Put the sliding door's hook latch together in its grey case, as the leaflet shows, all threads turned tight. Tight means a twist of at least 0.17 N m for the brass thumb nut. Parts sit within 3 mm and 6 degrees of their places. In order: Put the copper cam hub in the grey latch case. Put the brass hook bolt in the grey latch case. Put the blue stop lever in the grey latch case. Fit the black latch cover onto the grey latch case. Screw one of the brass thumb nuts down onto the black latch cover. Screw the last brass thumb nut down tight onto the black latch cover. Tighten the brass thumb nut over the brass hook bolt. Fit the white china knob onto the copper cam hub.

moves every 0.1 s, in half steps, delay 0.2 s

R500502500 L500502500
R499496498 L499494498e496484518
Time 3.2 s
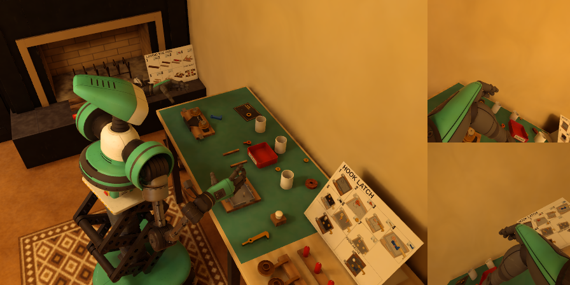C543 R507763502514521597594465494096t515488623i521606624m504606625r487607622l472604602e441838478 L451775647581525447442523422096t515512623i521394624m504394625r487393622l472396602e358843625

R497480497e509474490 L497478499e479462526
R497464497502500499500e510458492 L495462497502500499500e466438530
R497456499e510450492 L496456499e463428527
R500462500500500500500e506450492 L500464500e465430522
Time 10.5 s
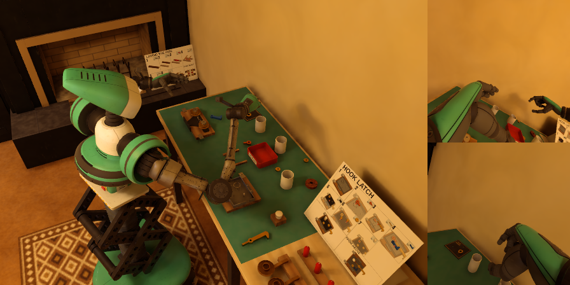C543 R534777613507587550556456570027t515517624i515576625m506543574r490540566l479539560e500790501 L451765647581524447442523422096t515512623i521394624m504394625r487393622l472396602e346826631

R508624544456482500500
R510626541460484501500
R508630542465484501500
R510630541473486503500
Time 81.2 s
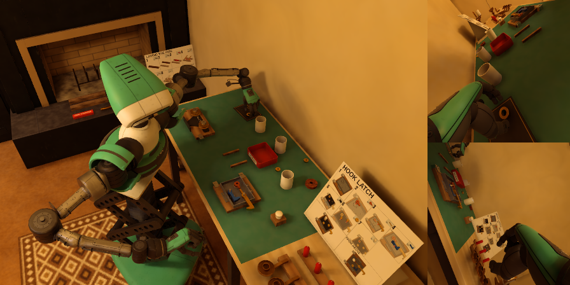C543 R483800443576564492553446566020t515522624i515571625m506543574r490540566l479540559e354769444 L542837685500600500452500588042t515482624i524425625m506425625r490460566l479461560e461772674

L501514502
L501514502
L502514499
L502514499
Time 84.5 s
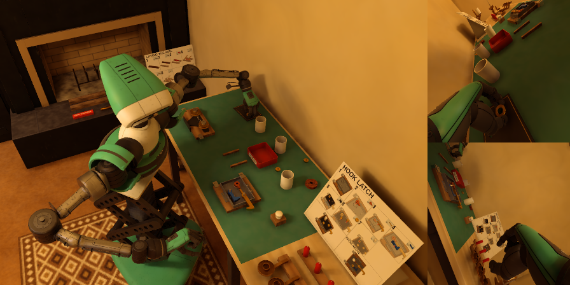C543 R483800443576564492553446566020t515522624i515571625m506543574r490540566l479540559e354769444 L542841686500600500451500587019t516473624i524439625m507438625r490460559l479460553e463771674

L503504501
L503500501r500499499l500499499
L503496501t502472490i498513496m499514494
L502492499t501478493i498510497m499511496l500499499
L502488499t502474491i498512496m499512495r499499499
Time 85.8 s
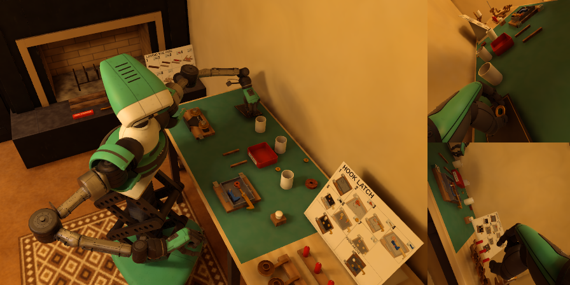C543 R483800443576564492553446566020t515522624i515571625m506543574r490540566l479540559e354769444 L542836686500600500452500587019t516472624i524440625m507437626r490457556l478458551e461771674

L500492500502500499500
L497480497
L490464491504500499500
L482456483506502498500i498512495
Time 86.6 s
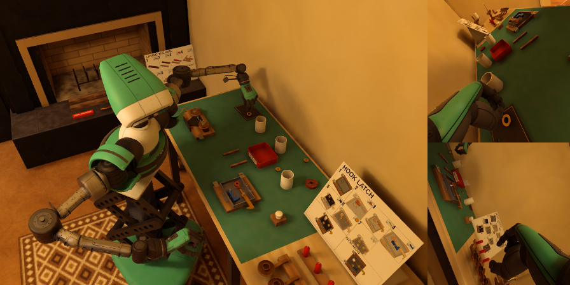C543 R483800443576564492553446566020t515522624i515571625m506543574r490540566l479540559e354769444 L536826681503600506457496590000t516454619i523447623m505450621r490457556l478458551e449774677

Lt499505504i500500502m501499503
Lt499499502i500503501m500503501
L501504502500500500500t500500501i500501500m500498500
L503502501t500508500i500492499m500490500
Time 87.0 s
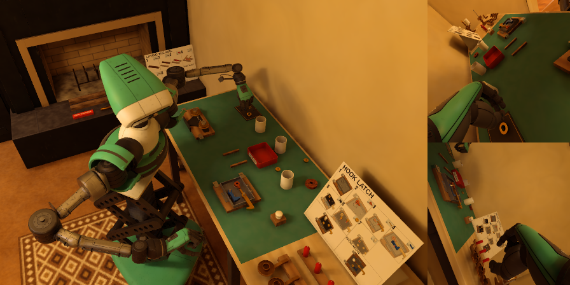C543 R483800443576564492553446566020t515522624i515571625m506543574r490540566l479540559e354769444 L533824678504600508462494592000t515460624i524446626m506448625r490460566l479461559e445775677

L506502504t500514500i500485500m500484500
L513502508498500501500t500518499i500481500m500482500
L517502513t500516500i500485500m500485500
L522504516496500501500t500510500i500491500m500491500
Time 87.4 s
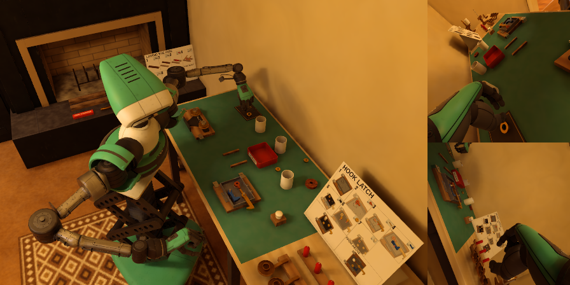C543 R483800443576564492553446566020t515522624i515571625m506543574r490540566l479540559e354769444 L534824679504600508462494592023t515472624i524434625m506433625r490460566l479461560e447774677

L523508518496500501500
L525516517495500504500
L523524518495500504500
L520530514494500502500
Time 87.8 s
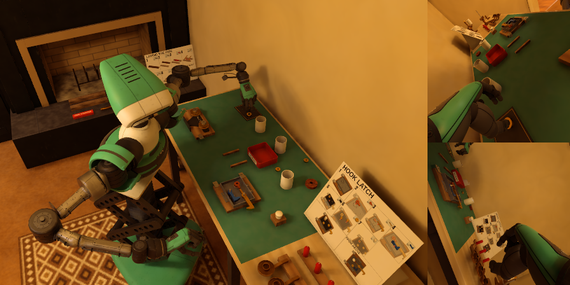C543 R483800443576564492553446566020t515522624i515571625m506543574r490540566l479540559e354769444 L537825682503600505462496593041t515481624i524425625m506425625r490460566l479461560e452773677

L514530510494500502500
L509528508
L506524506498500501500
L503520503
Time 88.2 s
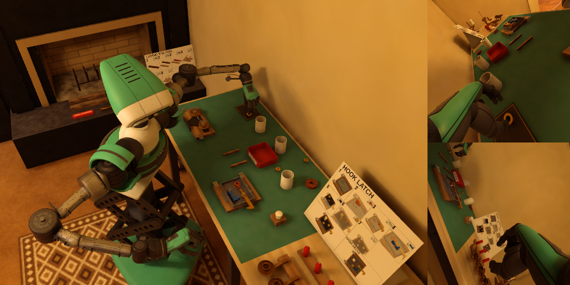C543 R483800443576564492553446566020t515522624i515571625m506543574r490540566l479540559e354769444 L541830684500600501463500593042t515482624i524425625m506425625r490460566l479461560e461770674

L503516501
L503510501
hold
hold
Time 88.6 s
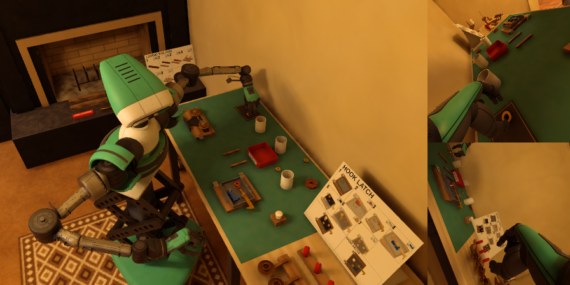C543 R483800443576564492553446566020t515522624i515571625m506543574r490540566l479540559e354769444 L542833684500600500462500593042t515482624i524425625m506425625r490460566l479461560e463770674

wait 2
L501504502
L501506504498498501500
L504508505
L504510507500496500500
L504510507500496500500
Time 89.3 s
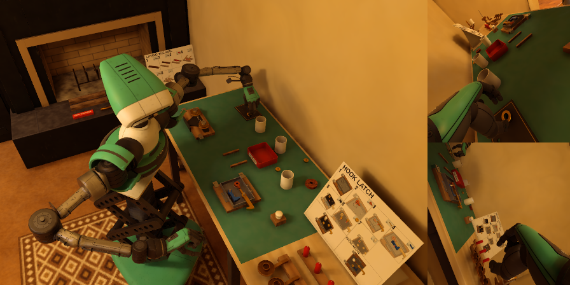C543 R483800443576564492553446566020t515522624i515571625m506543574r490540566l479540559e354769444 L542833685500600500462500593042t515482624i524425625m506425625r490460566l479461560e463770674

L503510508500494500500
L504510505
L503512503
L503514501
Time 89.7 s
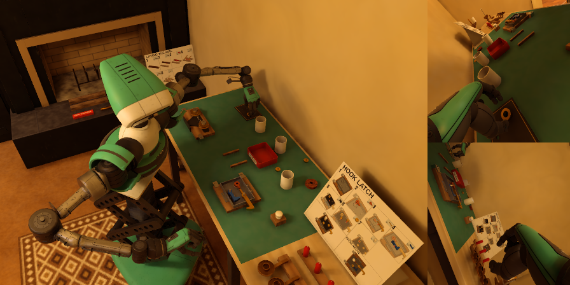C543 R483800443576564492553446566020t515522624i515571625m506543574r490540566l479540559e354769444 L542835686500600500459500591042t515482624i524425625m506425625r490460566l479461560e464770673

L503514501
L501514502
L503514501
L501516502
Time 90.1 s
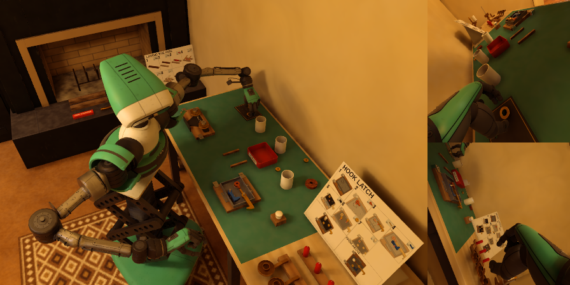C543 R483800443576564492553446566020t515522624i515571625m506543574r490540566l479540559e354769444 L542837686500600500459500591042t515482624i524425625m506425625r490460566l479461560e465769673

L503516501
L500514500
L502514499
L501514502
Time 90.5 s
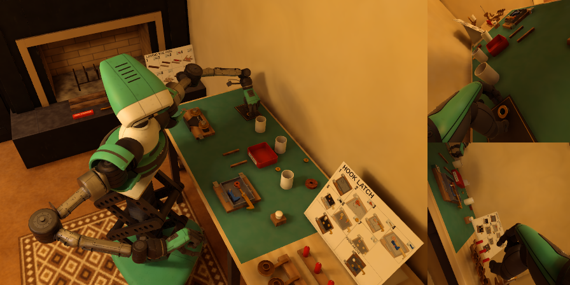C543 R483800443576564492553446566020t515522624i515571625m506543574r490540566l479540559e354769444 L542839686500600500459500591042t515482624i524425625m506425625r490460566l479461560e467769673

L503514501
L503516501
L503516501
L501504502
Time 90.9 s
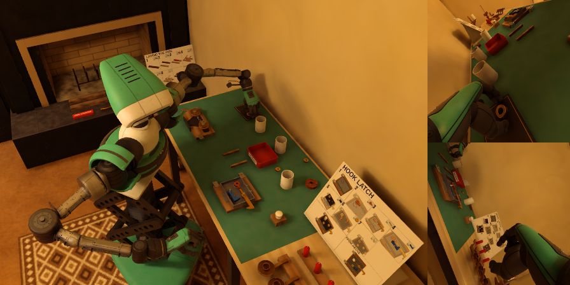C543 R483800443576564492553446566020t515522624i515571625m506543574r490540566l479540559e354769444 L542841686500600500459500591042t515482624i524425625m506425625r490460566l479461560e467769672

Li500499500
Lt500499500
hold
hold
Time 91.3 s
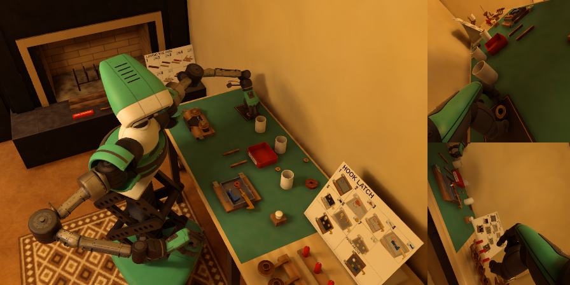C543 R483800443576564492553446566020t515522624i515571625m506543574r490540566l479540559e354769444 L542841686500600500459500591042t515482624i524425625m506425625r490460566l479461560e467769672

hold
L502504499t500496500i500504500m500504500
L502502499501498502500t500495500i500505500
L502504499505498503500t500495500i500505500m500505500
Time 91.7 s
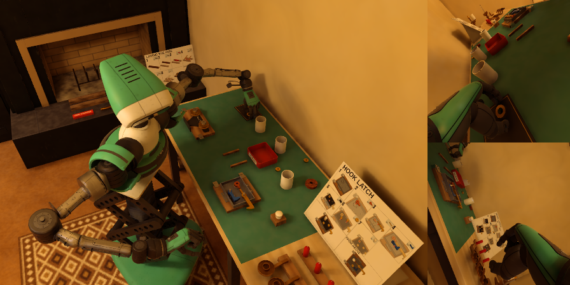C543 R483800443576564492553446566020t515522624i515571625m506543574r490540566l479540559e354769444 L542841686500600500459500591041t515481624i524425625m506425625r490460566l479461560e467769672

L504504499509500503500t500495500i500505500m500505500
L502506499508500504500t500496500i500505500m500505500
Lt500501500i500505500m500505500
Lt500501500i500505500m500505500
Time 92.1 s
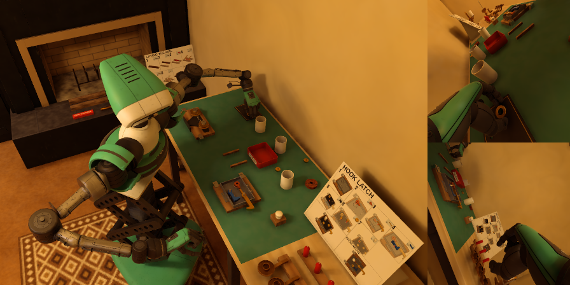C543 R483800443576564492553446566020t515522624i515571625m506543574r490540566l479540559e354769444 L542841686498600504458495591030t515477625i524431625m506432625r490460566l479461560e466769673

Li500505500m500505500
L501510502i500506500m500505500
L501512504i500506500m500505500
Li500506500m500505500
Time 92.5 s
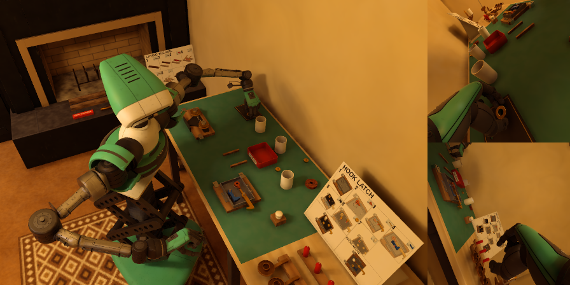C543 R483800443576564492553446566020t515522624i515571625m506543574r490540566l479540559e354769444 L543841685498600504458495591026t515478625i524436626m506438625r490460566l479461560e466769673

L499514504i500506500m500502500
Li500506500m500499500
Li500507500m500499500
Lt500494499i499502499m500502499
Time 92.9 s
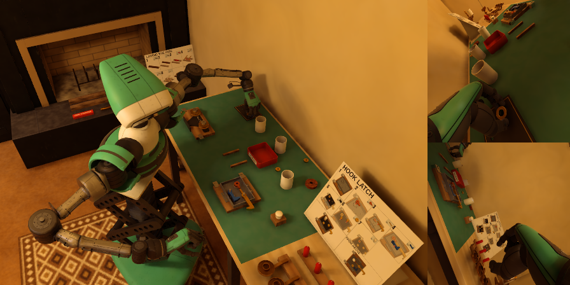C543 R483800443576564492553446566020t515522624i515571625m506543574r490540566l479540559e354769444 L543841685498600504458496591024t515480625i524441626m506440626r490460566l479461560e467769673

L498514507t501477495i498509496m499510496r500500499l500500499
Lt503461486i496517492m499517492r500500497l500500497
Lt505453478i495523488m499521488l501500497
Lm499521488r500500497
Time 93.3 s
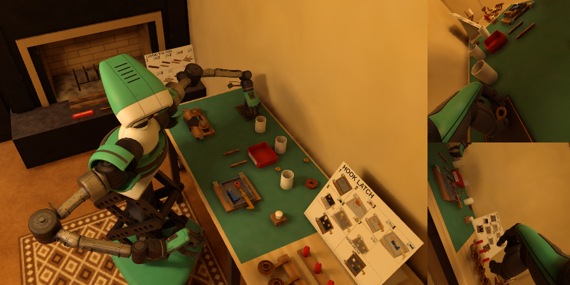C543 R483800443576564492553446566020t515522624i515571625m506543574r490540566l479540559e354769444 L543841685498600504458496591019t516476625i524443626m506441625r490460565l479461559e467769673

Lt504455479i494523489m499523488r500500497l501499497
Li495521490m500523487
Lr500500497
L501508502r500499497l500500498
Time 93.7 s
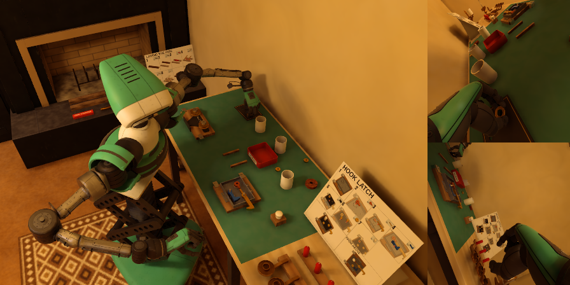C543 R483800443576564492553446566020t515522624i515571625m506543574r490540566l479540559e354769444 L542841686498600504458495591016t517475624i525446625m505441625r490460561l479460555e466769673

L501504502
L501498502t503455478r500499497l500500498
L501492502
L501486502t502459482i496518492m499522489r500499498l500499499
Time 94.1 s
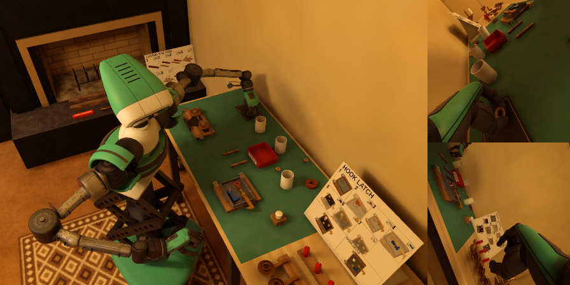C543 R483800443576564492553446566020t515522624i515571625m506543574r490540566l479540559e354769444 L542841686498600504458495591017t517475624i523446625m506441625r490459558l479460553e466769673

L502480499502502499500t503456478i496520490m498524486l500499499
L502478499i495518491r500499499l500499499
L502480499t503458479i494510495m500528483r499498499l500499499
L503484503t503463481i496513494m498526487
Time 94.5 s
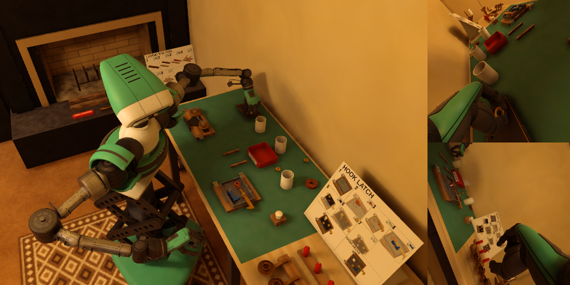C543 R483800443576564492553446566020t515522624i515571625m506543574r490540566l479540559e354769444 L542837686498600505459495591002t518465622i522455621m506441626r490458556l478459551e464769674

L503490501t505471484i497518491m499510496
Lt499508505i502497502m501489508r500503510l501502509
Lt499506506i500500501m501489509
hold
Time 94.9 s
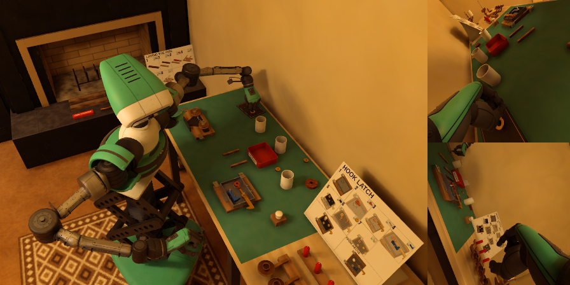C543 R483800443576564492553446566020t515522624i515571625m506543574r490540566l479540559e354769444 L543834686498600505459494591000t516455620i523449625m505460618r490458557l478459552e464769674

Lt498504502i500499500m501490504r500500502l500500502
L503502503500498500500t498509501i500489501m501487502r500500501
L504502505500496500500t499514500i501484501m500484500
L507502508497492499500t500517500i500482500m500482500
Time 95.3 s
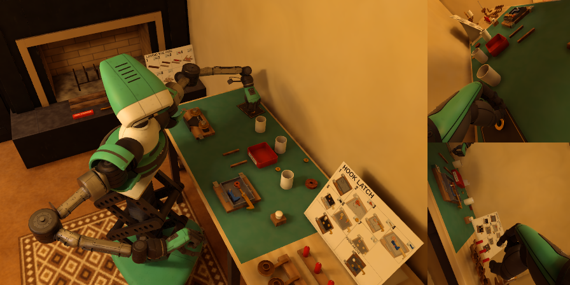C543 R483800443576564492553446566020t515522624i515571625m506543574r490540566l479540559e354769444 L543834686498600505458494591000t515461624i524446626m506446625r490460565l479461559e464769674

L511500513497488497500t500516500i500486499m500484500
L514500516497484497500
L515500518497482497500
L515500518496482499500
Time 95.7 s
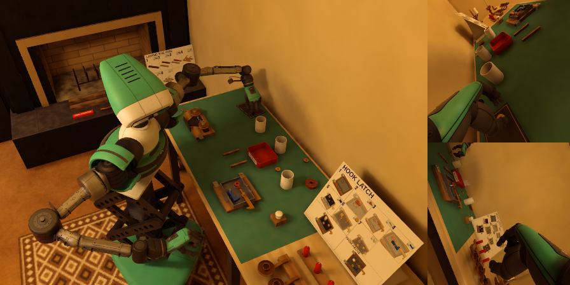C543 R483800443576564492553446566020t515522624i515571625m506543574r490540566l479540559e354769444 L544834688499600503451496587038t515479625i524426626m506426625r490460566l479461559e464769673

L514500516496482499500
L513500513497486499500
L510502509499490498500
L506502506499496498500
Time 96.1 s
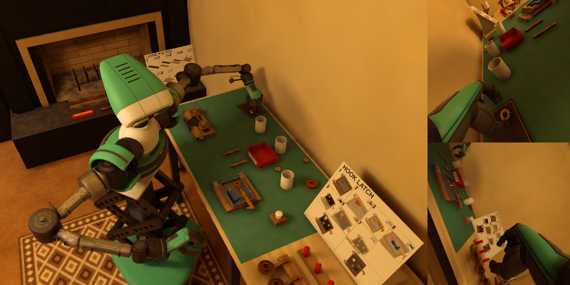C543 R483800443576564492553446566020t515522624i515571625m506543574r490540566l479540559e354769444 L547833691499600500441499581041t515481625i524425626m507425625r490460566l479461559e466769673

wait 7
L501504502
hold
hold
L503504501
hold
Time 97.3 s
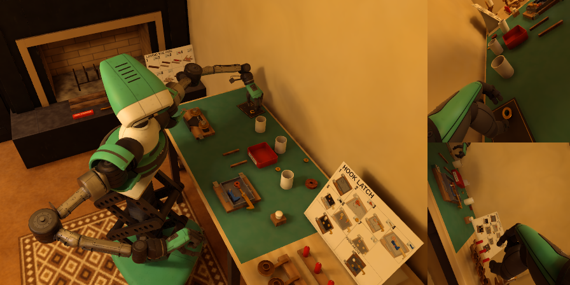C543 R483800443576564492553446566020t515522624i515571625m506543574r490540566l479540559e354769444 L547833692500600500440500580041t515481625i524425626m507425625r490460566l479461559e466769673

hold
L502508499
L502512499
L502514499
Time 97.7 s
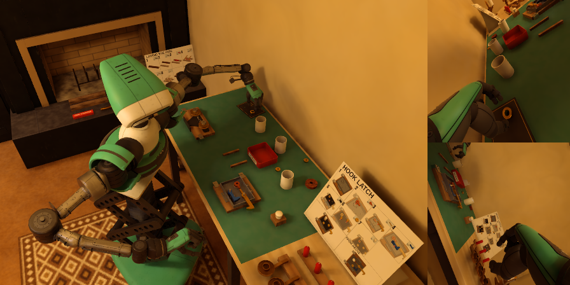C543 R483800443576564492553446566020t515522624i515571625m506543574r490540566l479540559e354769444 L548833692500600500440500580041t515481625i524425626m507425625r490460566l479461559e467769673

L503514501
L503514501
L503514501
L503516501
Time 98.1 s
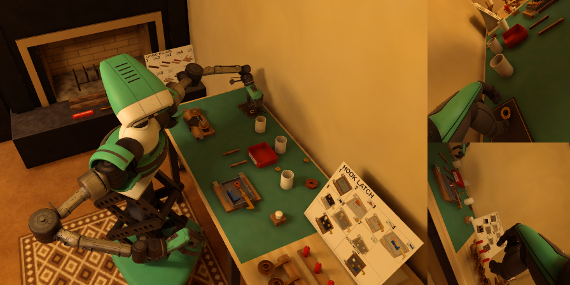C543 R483800443576564492553446566020t515522624i515571625m506543574r490540566l479540559e354769444 L548835692500600500440500580041t515481625i524425626m507425625r490460566l479461559e467769672

L503516501
L503516501
L501516502
L501516502
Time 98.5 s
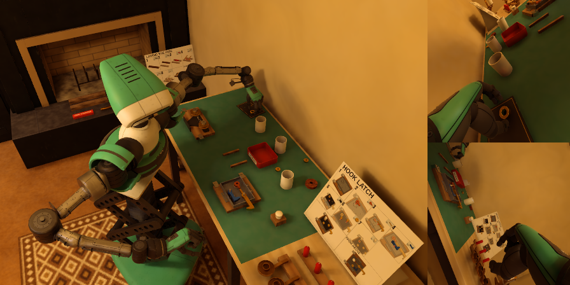C543 R483800443576564492553446566020t515522624i515571625m506543574r490540566l479540559e354769444 L548838692500600500440500580041t515481625i524425626m507425625r490460566l479461559e469768672

L503514501
L503514501
L501516502
L501516502
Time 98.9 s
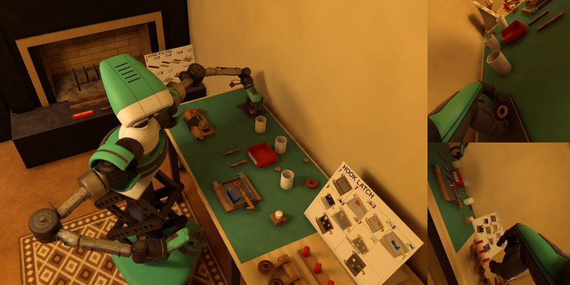C543 R483800443576564492553446566020t515522624i515571625m506543574r490540566l479540559e354769444 L548840692500600500440500580041t515481625i524425626m507425625r490460566l479461559e470769671

L503516501
L501504502i500499500
hold
L503504503
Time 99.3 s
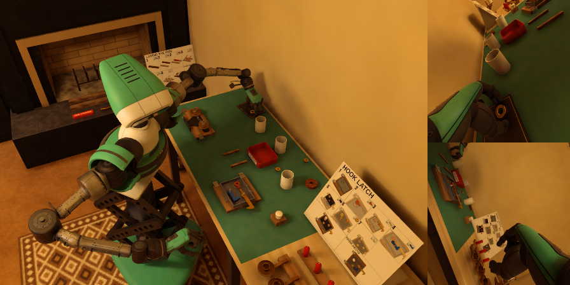C543 R483800443576564492553446566020t515522624i515571625m506543574r490540566l479540559e354769444 L548841692500600500440500580041t515482624i524426625m506425625r490460566l479461559e471769671

hold
hold
hold
Lt500495500i500504500m500504500
Lt500494500i500505500m500505500
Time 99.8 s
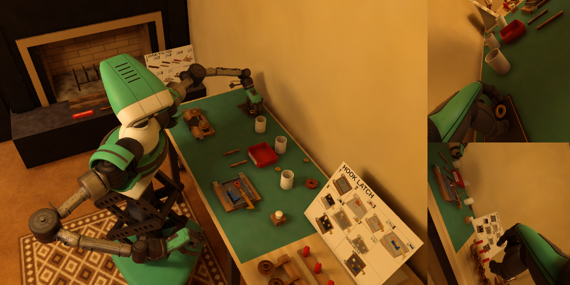C543 R483800443576564492553446566020t515522624i515571625m506543574r490540566l479540559e354769444 L548841692500600500440500580042t515482625i524425625m507425625r490460566l479461559e470769671

Li500505500m500505500
L503504501t500495500i500505500m500505500
Lt500495500i500505500m500505500
Lt500495500i500505500m500505500
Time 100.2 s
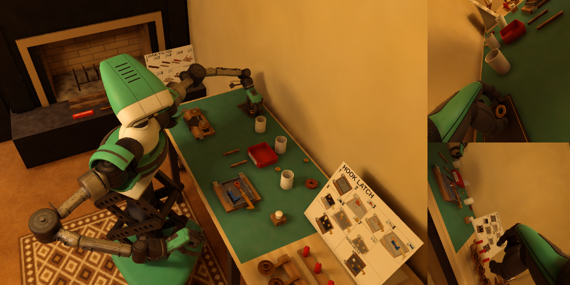C543 R483800443576564492553446566020t515522624i515571625m506543574r490540566l479540559e354769444 L548841692500600500440500580030t515476625i524430625m506431625r490460566l479461559e470769671

Lt500500499i500505500m500505500
L504504501i500505500m500505500
Lt500501500i500505500m500500499
Li500506500m500499500
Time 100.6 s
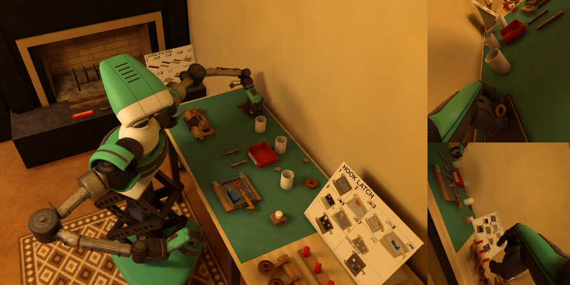C543 R483800443576564492553446566020t515522624i515571625m506543574r490540566l479540559e354769444 L548841692500600500440500580024t515475624i524436626m507436626r490460566l479461559e470769671

Lt500497500i499501500m500502500
Lt501484496i498506497m499508497r500499498l500500499
Lt502476493i498510496m499512496r500500497l501500497
Lt502481495i499509497m499509497
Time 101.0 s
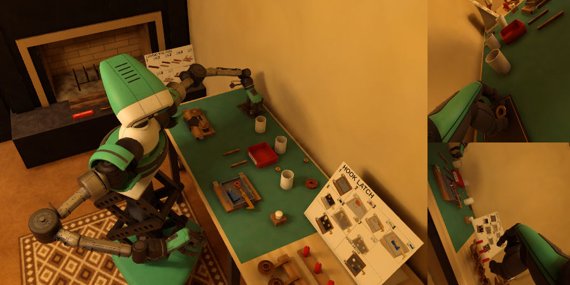C543 R483800443576564492553446566020t515522624i515571625m506543574r490540566l479540559e354769444 L548841692500600500440500580023t515476625i524439626m506437625r490460566l479461559e470769671

Lt502480494i499510497m500509496r500500497
Lt502479493i498510496m500510495r500500497l501500498
Lt502476492i498512496m500512495l500500498
Lr500500497l500500498
Lt502476492i498513496l500500498
Lt502475492m499513495r500499497l500499498
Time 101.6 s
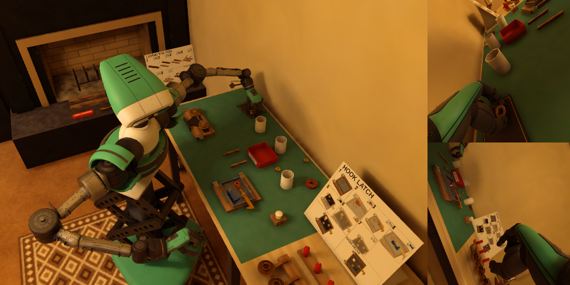C543 R483800443576564492553446566020t515522624i515571625m506543574r490540566l479540559e354769444 L548841692500600500440500580020t515473624i524439625m506438625r490460561l479461555e470769671

Ll500499498
L501506502t502474491i497513495r500499498l500499498
L501510502t502473490r500499498
Lt502472490m500513494l500499499
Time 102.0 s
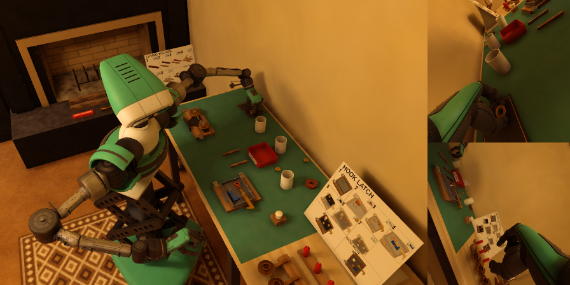C543 R483800443576564492553446566020t515522624i515571625m506543574r490540566l479540559e354769444 L548841692500600500440500580019t515474624i525440625m505439625r490459558l478460553e470769671

Lt503470489i496514495m500515493r500499499l500499499
Lt503469488r500498499
L503506503498500501500
L501500504496500501500
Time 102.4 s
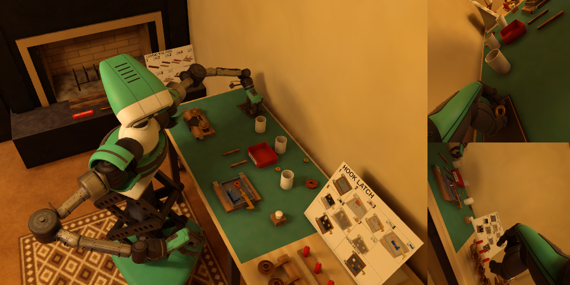C543 R483800443576564492553446566020t515522624i515571625m506543574r490540566l479540559e354769444 L548841691500600500440500580019t514473624i524441625m505438625r490458556l478458551e470769671

L499492503494500500500
L491488492491504499500t503474491i498513495m500514494
L482486483489510498500t503476492i498512495m501513494
L471486472489514499500t503473491i498513495m500514494
